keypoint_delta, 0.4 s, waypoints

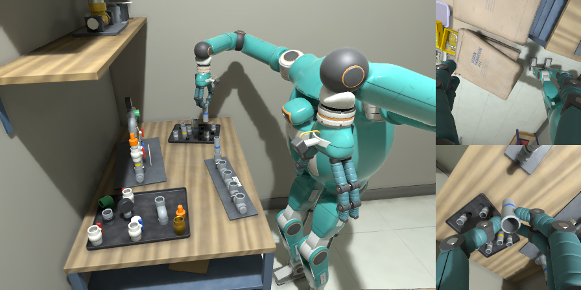R -69 495 1258, -1 100 0, -60 0 -80, 14, tips 0 -15 144, 12 16 146, -12 15 146. L 195 368 471, 0 100 0, -37 0 93, 126, tips 0 75 145, 12 -74 147, -12 -74 147. Base. Camera 745, -1 49 87, 100 3 0

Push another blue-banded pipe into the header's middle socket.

R534497402492501489508501511t500529484i500474488m500478490 L501499501499500499499500499 B500500500
